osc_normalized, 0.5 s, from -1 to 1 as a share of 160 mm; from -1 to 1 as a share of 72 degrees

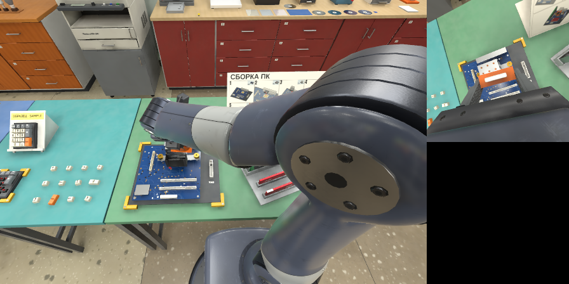R 401 260 209, 47 0 -89, -4 -100 -3, 69. Base. Head 0 52. Camera 15 154 688, 62 0 -79, 0 -100 0

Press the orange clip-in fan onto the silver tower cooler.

[-0.035, 0.160, -0.258, -0.018, 0.000, 0.043, -0.07, 0.000, 0.000, 0.000, 0.000, 0.000]
